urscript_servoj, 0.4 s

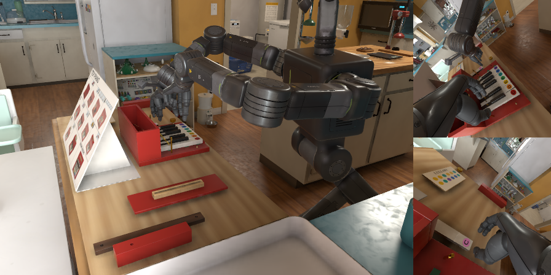R joints 112 41 -123 91 71 -89 126, 544 -342 913, 2 0 -100, 25 -97 0, 33, tips 15 22 124, 24 70 125, 6 71 125, -10 40 66, -21 39 60. L joints 101 21 -87 90 101 -59 -7, 480 -58 1022, 0 0 -100, -26 97 0, 30, tips 16 -24 125, 23 -69 125, 6 -69 125, -10 -40 67, -21 -39 59. Torso joints 263. Base. Camera 617 968 1416, -19 -89 -42, -98 21 1
servoj([1.9526, 0.7209, -2.1473, 1.5944, 1.2453, -1.5503, 2.1920]) # right
rq_move(167) # right
set_thumb([0.015, 0.022, 0.124]) # right
set_index([0.024, 0.070, 0.125]) # right
set_middle([0.006, 0.071, 0.125]) # right
set_ring([-0.010, 0.040, 0.066]) # right
set_little([-0.021, 0.039, 0.060]) # right
servoj([1.7709, 0.3657, -1.5153, 1.5623, 1.7654, -1.0311, -0.1153]) # left
rq_move(175) # left
set_thumb([0.016, -0.024, 0.125]) # left
set_index([0.023, -0.069, 0.125]) # left
set_middle([0.006, -0.069, 0.125]) # left
set_ring([-0.010, -0.040, 0.067]) # left
set_little([-0.021, -0.039, 0.059]) # left
set_torso([0.263])
set_base([0.000, 0.000, 0.0000])

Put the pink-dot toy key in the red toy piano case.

servoj([1.9176, 0.7107, -2.1508, 1.6076, 1.1516, -1.4445, 2.3326]) # right
set_middle([0.006, 0.070, 0.125]) # right
servoj([1.7705, 0.3649, -1.5158, 1.5614, 1.7651, -1.0305, -0.1153]) # left
rq_move(174) # left
set_thumb([0.015, -0.024, 0.125]) # left
set_base([0.000, 0.000, -0.0001])
